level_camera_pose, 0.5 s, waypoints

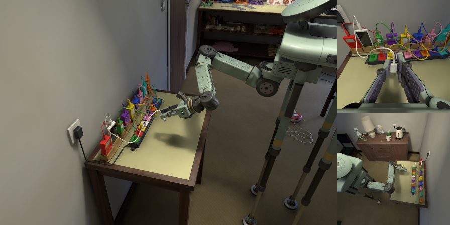R -23 735 1006, -83 49 27, 33 5 94, 16. Base. Camera 872, 0 58 81, 100 0 0
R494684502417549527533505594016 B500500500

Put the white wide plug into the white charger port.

R491681510405516527527500596000
